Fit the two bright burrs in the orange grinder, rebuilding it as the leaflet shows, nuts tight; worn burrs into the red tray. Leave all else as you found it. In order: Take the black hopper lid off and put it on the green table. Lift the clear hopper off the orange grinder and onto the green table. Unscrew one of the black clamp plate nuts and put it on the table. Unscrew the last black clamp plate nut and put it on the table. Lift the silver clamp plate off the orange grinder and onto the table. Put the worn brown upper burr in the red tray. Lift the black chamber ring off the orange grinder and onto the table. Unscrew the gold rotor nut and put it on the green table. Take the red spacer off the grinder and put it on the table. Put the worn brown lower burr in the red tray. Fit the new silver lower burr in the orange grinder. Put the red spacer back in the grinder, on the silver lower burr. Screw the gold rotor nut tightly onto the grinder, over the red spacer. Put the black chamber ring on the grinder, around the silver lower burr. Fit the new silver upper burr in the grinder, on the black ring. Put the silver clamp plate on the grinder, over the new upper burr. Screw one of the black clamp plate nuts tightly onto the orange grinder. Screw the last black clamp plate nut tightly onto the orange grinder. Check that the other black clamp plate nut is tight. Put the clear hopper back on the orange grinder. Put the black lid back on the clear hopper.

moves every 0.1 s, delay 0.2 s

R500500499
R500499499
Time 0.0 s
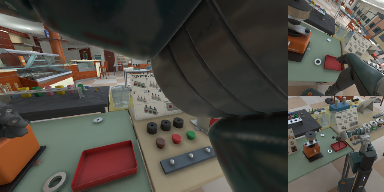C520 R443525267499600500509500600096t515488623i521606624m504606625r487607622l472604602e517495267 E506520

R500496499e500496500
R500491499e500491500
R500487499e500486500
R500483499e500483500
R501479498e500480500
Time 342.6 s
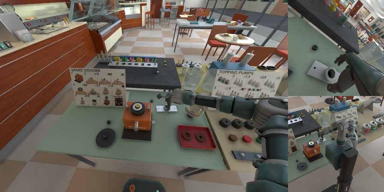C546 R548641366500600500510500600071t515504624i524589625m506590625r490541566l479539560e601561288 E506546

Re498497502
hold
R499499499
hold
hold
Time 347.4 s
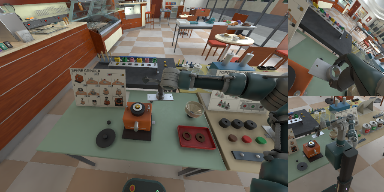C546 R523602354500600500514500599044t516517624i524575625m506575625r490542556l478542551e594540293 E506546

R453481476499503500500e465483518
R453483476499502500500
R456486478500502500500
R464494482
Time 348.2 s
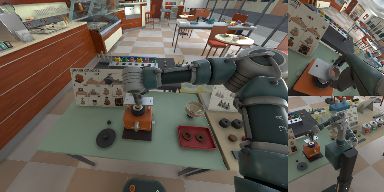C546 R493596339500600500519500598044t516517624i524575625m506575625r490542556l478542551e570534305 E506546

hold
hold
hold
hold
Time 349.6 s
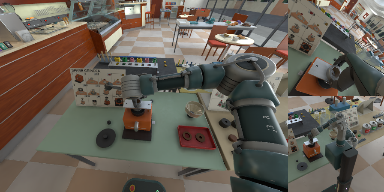C546 R493602339500600500521500598044t515517624i524575625m506575625r490542556l478542551e568537306 E506546

R499504499
R499503499
R499504499
R499504499
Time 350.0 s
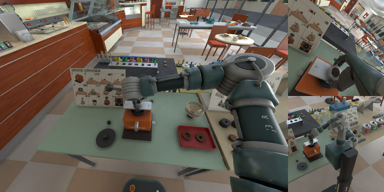C546 R493604339500600500521500598044t515517624i524575625m506575625r490542556l478542551e568538307 E506546

R499504499
R499503499
R499502499
hold
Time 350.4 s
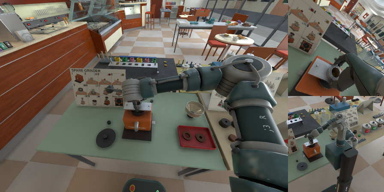C546 R493606339500600500521500598044t515517624i524575625m506575625r490542556l478542551e568539307 E506546

hold
R499502499500501499500t501515498i499493499m500492499r500501500
Rt500501500i500500501m500499500r500500499
Rt500499500i500501500m500501500r500499500
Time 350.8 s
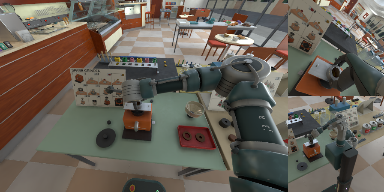C546 R493606339500600500521500598044t515516624i524575625m506576625r490542556l478542551e568540307 E506546

R499501499500499500500t500499500i500502500m500502500r500499500
R499497499t500499500m500502500
R499492499t500498500i500503500m500503500r500501500
R499487499t500492500i500508500m500508500r500500503l500499503
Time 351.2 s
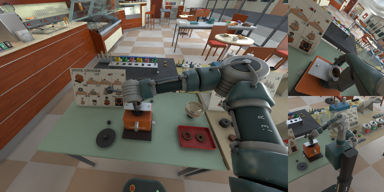C546 R493606339500600500520500598049t515514625i524577626m506578626r490541556l478542551e568540307 E506546

R499486499t500491500i500510500m500509500r500499504
R499487499t500493500r500499507l501498506
R499489499t500498500
Rr500500503l500500503
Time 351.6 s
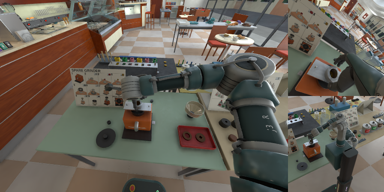C546 R493601339500600500521500598066t515506625i524587626m506587626r490540560l478541554e568537306 E506546

R498497499i499500500r500500502l500500502
Rr500500502l500500502
Rr500500502l501499502
R499500499r500500502
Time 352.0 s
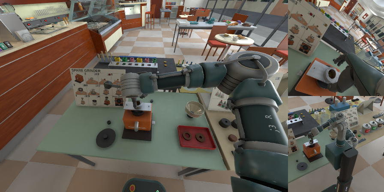C546 R492599339500600500521500598066t515506625i524588626m506587626r490540564l478540558e568536306 E506546

hold
hold
R499501499
hold
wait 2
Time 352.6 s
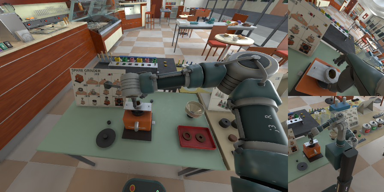C546 R493600339500600500521500598066t515506625i523587626m506587626r490540566l479539559e568537306 E506546

Ri500501500m500499500
Rt500496500i498505500m499488496
Rt500489500i495512500m499466479
Rt500484499i493516499m499460462
Rt500486498i494513498m500470458
Ri498506498m500489473
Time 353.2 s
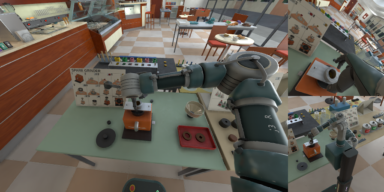C546 R493600339500600500521500598067t515496625i519600626m505555606r490540566l479539559e568537306 E506546

Ri498502499m501497489
Rm501499494
Rm501500495
Rm500500496
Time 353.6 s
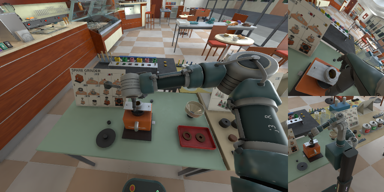C546 R493600339500600500521500598071t515488623i516606624m506543578r490540566l479539559e568537306 E506546

hold
Rt500504501i500494502
R495496499t500512502i500488502
R490491498500499500500t500517501i500484501
R479493498500497500500t500514501i500487500e483495504
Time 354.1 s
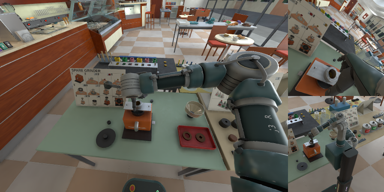C546 R492600339500600500521500598068t515490623i515603625m506544575r490540566l479539559e568536306 E506546

R468500498500494500500t500511500i500490500e475497506
R458510498500492500500t500511500i500488500
R454517498500490500500t500513500i500488500
R454525498500490500500t500511500i500489500
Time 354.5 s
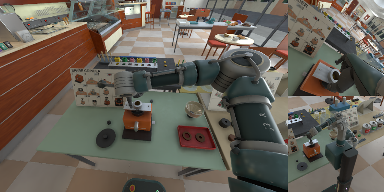C546 R483598339500600500515500599043t515507625i515586626m506543575r490540566l479539559e558536309 E506546

R459532497500490500500t500508500i500495500
R463537497500491501500t500501500i500496500
R466540498501492501500t500502500e476543505
R468541498501492501500t500503499i500493499m500500499e479558502
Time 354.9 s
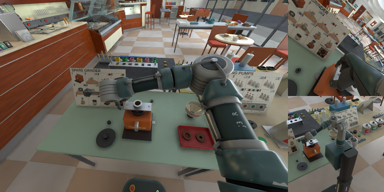C546 R466609338501600499501501600024t515520625i515574626m506543574r490540566l479539559e545544312 E506546

R469543498501493501500t500500499i500499500m501500500e481565497
R470544498501493501500t500501500m500501500e481566492
R471542498501494501500m500500501e480563486
R473540498500495500500e480556483
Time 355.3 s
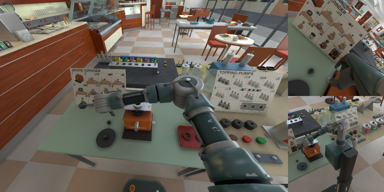C546 R453627338500600500490500600021t515521624i515571625m506543574r490540566l479539559e536568311 E506546

R477535499500496500500e481548481
R482526499e485535484
R489519499501499501500e490524488
R494509499e495513493
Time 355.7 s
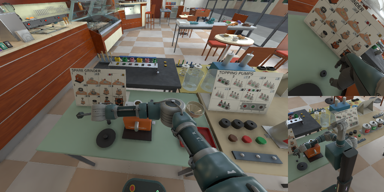C546 R442643338501600499483501599022t515521624i515572625m506543575r490540566l479539559e528588304 E506546

R498504499e499505497
hold
hold
hold
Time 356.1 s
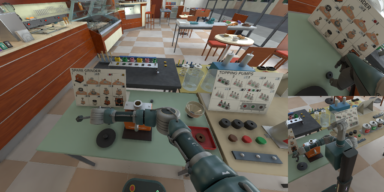C546 R440646338500600500483500599022t515521624i515572625m506543575r490540566l479539559e527591302 E506546

hold
hold
R502499500
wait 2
R500500499
hold
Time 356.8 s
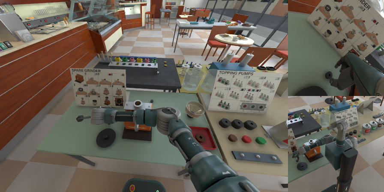C546 R440646338500600500483500599022t515521624i515572625m506543575r490540566l479539559e527591302 E506546

R500500498
R499500497
R499501496
R498501496e499505497
R498502496e499508496
R499503497e499510495
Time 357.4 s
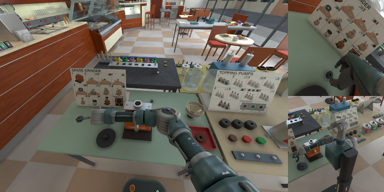C546 R440647337500600500483500599022t515521624i515572625m506543575r490540566l479539559e527592302 E506546

R500504498e500509495
R500505499e500506496
R500505499e500504497
R500505499
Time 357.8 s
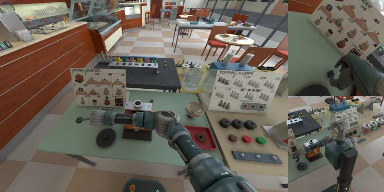C546 R440648337500600500483500599022t515521624i515572625m506543575r490540566l479539559e526595300 E506546

R500506499
R500506499
R500505499
R500505499
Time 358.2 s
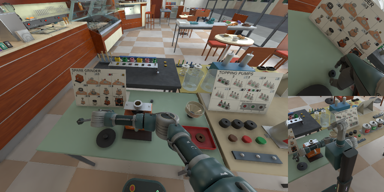C546 R440651337500600500483500599022t515521624i515572625m506543575r490540566l479539559e526597299 E506546

R500505499
R500505499
R500505499
R500506499
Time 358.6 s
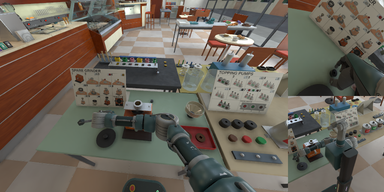C546 R440653337500600500483500599022t515521624i515572625m506543575r490540566l479539559e526598299 E506546

R500505499
R500500499
hold
hold
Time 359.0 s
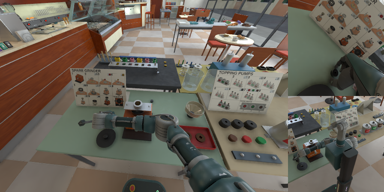C546 R439654337500600500483500599021t515521624i515572625m506543575r490540566l479539559e526598298 E506546

Ri499500500
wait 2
Rt500502500i500499500
R501499499t500507500i500493500
Rt500512500i501488500
Rt500509500i501490500
Rt501506499i501494499m500500499
Rt501511496i501489496m500500497r500500497l500500498
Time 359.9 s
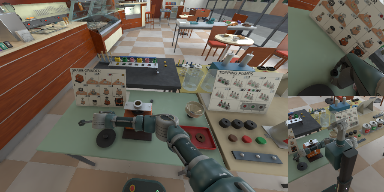C546 R440654337500600500483500599011t515528625i515565626m506543575r490540566l479539559e526598298 E506546

Rt502518493i503483493
R500493499m500500497r500500497l501500497
R500485499t502519494i503483494m500500497r500500497
R502472500500497500500t501518495m500500497r500500497l501501497
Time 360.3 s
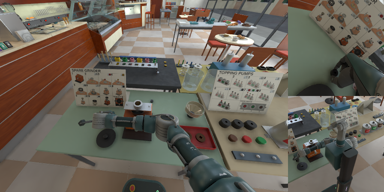C546 R440654337500600500483500599009t515530624i516564625m506543572r490540563l479539558e526598298 E506546

R506461500500494500500m500500497
R514453500500486500500m500500497r500500497l500500498e526478516
R522452499500477500500m500500497l500500498e540475517
R527452500500469500500e549471516
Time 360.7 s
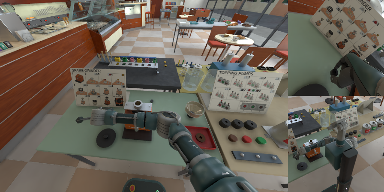C546 R441642337500600500477500597009t515530624i516564625m506543568r490540560l479540555e532592303 E506546

R528453500500464500500t502518494m500500497r500501498l500501498
R528453499500460500500
R529453499500457500500
R529455500499455500500m500501498r499501499l500501499
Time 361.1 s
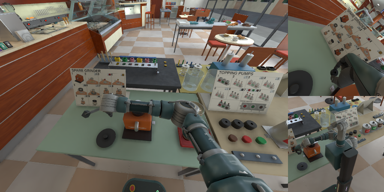C546 R451622337500600500437500578009t515530624i516564625m506544565r490541558l479540552e551581308 E506546

R528459500499453500500
R527467501499451501500
R526476501499451501500m500501500r500501499
R526484501499451501500
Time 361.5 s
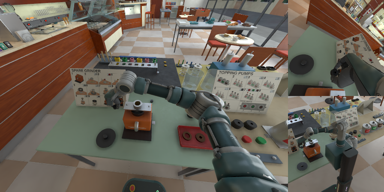C546 R463605337501600501403501525009t515530624i516564625m506544563r490542557l478541551e563571308 E506546

R525489500499451500500
R525493499499451500500
R524494499500451500500
R525495500500451500500e478482507
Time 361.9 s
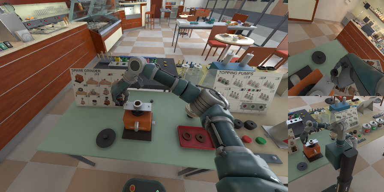C546 R473599337500600501406500467010t515530624i516564625m506545563r490542556l478541551e561571308 E506546

R526496500499451499500e481467507
R527497500499451499500e483459506
R527497500500451499500
R528497500500451499500
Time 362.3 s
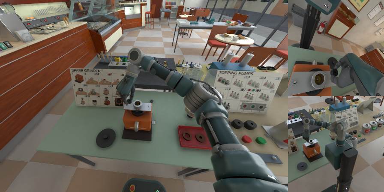C546 R483597337499600501448500414010t515530624i516564625m506545563r490542556l478541551e554563311 E506546

R530498500499451499500t503518494r500501500
R533497500499452499500e496440495
R536498500500453499500e501446493
R532504500500461499500e506470494
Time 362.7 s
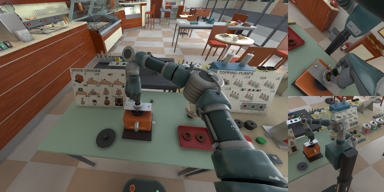C546 R497595337499600500523500403010t515530624i516564625m506545563r490543556l478541551e550543311 E506546

R524513500500472499500e508493498
R514518500500485499500
R506517499500493499500
R501511499
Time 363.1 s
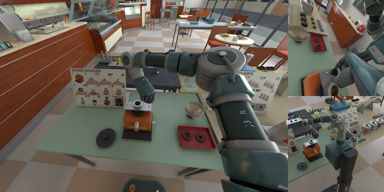C546 R508598337500600500567500425010t516530624i516564625m506545563r490543556l478541551e553536310 E506546

R499505499
hold
hold
hold
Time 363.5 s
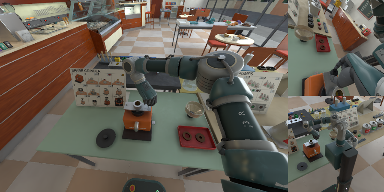C546 R509602337500600500569500428010t516530624i516564625m506545563r490543556l478541551e554538310 E506546

hold
R498500499
R497500498
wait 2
R499499499
hold
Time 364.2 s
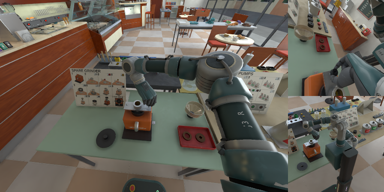C546 R509602337500600500569500428010t516530624i516564625m506545563r490543556l478541551e553538310 E506546

hold
R500500500
R500501500
R500503499
R499504499
R499504499
R499504499
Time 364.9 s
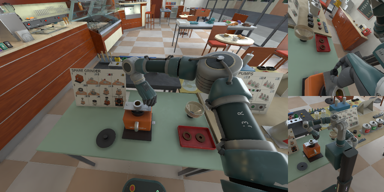C546 R509603337500600500569500428010t516530624i516564625m506545563r490543556l478541551e553539310 E506546

R499504499
R499505499
R499505499
R500505499
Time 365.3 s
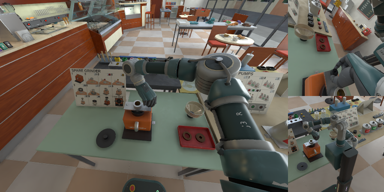C546 R509605337500600500569500428009t516530624i516564625m506545563r490543556l478541551e553540310 E506546

R500504499
R500504499
hold
hold
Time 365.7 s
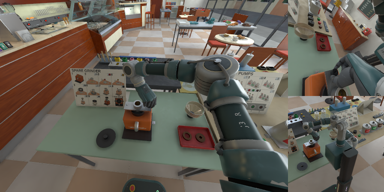C546 R509607337500600500569500428009t516530624i516564625m506545563r490543556l478541551e553541311 E506546

R499500500500512500500e500501500
R499500500500525500500
R500500500500540500500e512507499
R500500499500551500500
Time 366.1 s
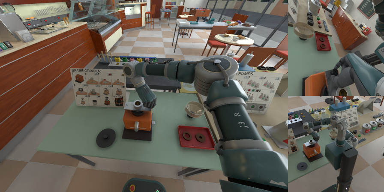C546 R509607338500600500561500421009t515531624i516565625m506545563r490543556l478541551e554542311 E506546

R500500499500558500500e530507495
R500500499500559500500
R500500499501559500500e543499487
R499500499501559500500
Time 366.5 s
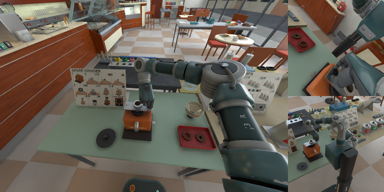C546 R509607337501600500495500400009t515531624i516565625m506545563r490543556l478541551e565544308 E506546

R499500499500559500500e548493478
R499500499500559501500
R499500498500559501500e543485472
R499500498501558500500
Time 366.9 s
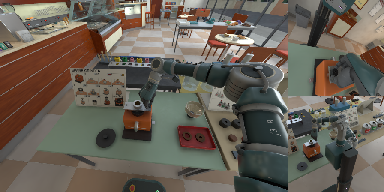C546 R509608338501600500423501436009t515531624i516565625m506545563r490543556l478541551e583541300 E506546

R499500498501555500500e522467475
R499500498501551500500
R499500498500540501500e492453486
R499500499500526500500
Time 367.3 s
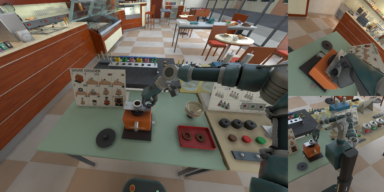C546 R509607338501600500400501509009t516531624i516565625m506545563r490543556l478541551e592528291 E506546

R499500499500517500500
R499501499501513500500
R499501499501512500500
R499501499500512499500
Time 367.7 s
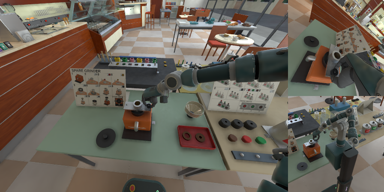C546 R509607338500600500410500544009t516531624i516565625m506545563r490543556l478541551e586514288 E506546

R500501499500512499500e475476497
R500501499500512499500e483483497
R500501498500512499500e491492499
R500501498500513499500e497498500
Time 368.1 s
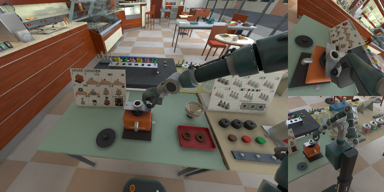C546 R509607338500600500418500557009t516531624i516565625m506545563r490543556l478541551e578506287 E506546

R499501498500516499500
R499501499500519500500
R499501499500521500500
R499500499500521500500
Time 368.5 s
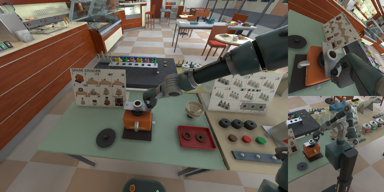C546 R509607337500600500432500573009t516531624i516565625m506545563r490543556l478541551e579506287 E506546

R499501499500521499500
R499501499500529499500
R499501499500543499500
R498501500501554499500e473514524
